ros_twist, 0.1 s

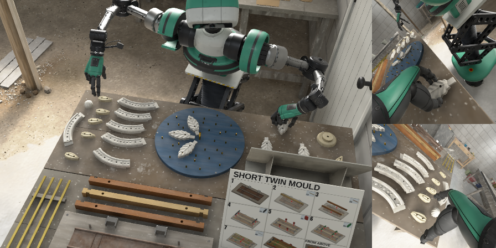R 450 -389 93, 0 0 -100, 96 26 0, 96, tips 15 -12 123, 23 106 124, 6 106 125, -10 40 66, -21 39 60. L 260 423 31, 0 0 -100, -13 99 0, 42, tips 15 -17 124, 24 -74 125, 6 -75 125, -10 -40 63, -21 -39 57. Base. Camera 1527 523 1309, -62 -28 -73, -42 91 1

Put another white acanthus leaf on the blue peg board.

right_twist: {linear: {x: 0.000, y: 0.000, z: 0.000}, angular: {x: 0.00, y: 0.00, z: 0.00}}
right_gripper: {position: 0.096}
right_thumb: {thumb_x: 0.000, thumb_y: 0.000, thumb_z: 0.000}
right_index: {index_x: 0.000, index_y: 0.000, index_z: 0.000}
right_middle: {middle_x: 0.000, middle_y: 0.000, middle_z: 0.000}
right_ring: {ring_x: 0.000, ring_y: 0.000, ring_z: 0.000}
right_little: {little_x: 0.000, little_y: 0.000, little_z: 0.000}
left_twist: {linear: {x: 0.141, y: -0.099, z: 0.095}, angular: {x: 0.00, y: -0.01, z: 0.67}}
left_gripper: {position: 0.027}
left_thumb: {thumb_x: 0.001, thumb_y: -0.013, thumb_z: 0.001}
left_index: {index_x: -0.003, index_y: 0.016, index_z: 0.008}
left_middle: {middle_x: 0.000, middle_y: 0.000, middle_z: 0.000}
left_ring: {ring_x: 0.000, ring_y: 0.000, ring_z: 0.000}
left_little: {little_x: 0.003, little_y: -0.005, little_z: -0.016}
cmd_vel: {linear: {x: 0.000, y: 0.000}, angular: {z: 0.00}}
